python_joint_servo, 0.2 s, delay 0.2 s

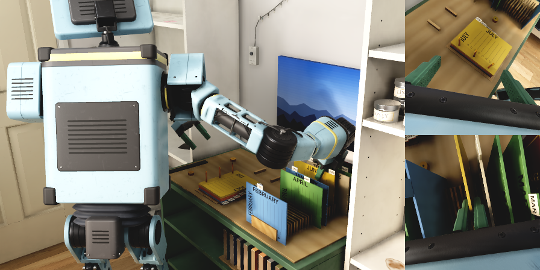R joints -43 45 65 87 -86 84 96, 126 -683 131, 33 26 -91, 63 -78 0, 7. L joints 82 -6 -86 74 -85 54 -45, 356 -246 177, -30 -65 -70, -91 41 1, 110. Torso joints 478. Base. Camera -1315 -407 817, 94 8 -34, 8 -100 -4
right.servo_j([-0.754, 0.785, 1.142, 1.510, -1.505, 1.458, 1.672])
right.gripper.move(0.007)
left.servo_j([1.437, -0.108, -1.493, 1.296, -1.479, 0.945, -0.778])
left.gripper.move(0.110)
torso.move(0.478)
base.move(0.000, 0.000, 0.000)

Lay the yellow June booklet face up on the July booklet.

right.servo_j([-0.755, 0.786, 1.145, 1.498, -1.502, 1.461, 1.661])
right.gripper.move(0.018)
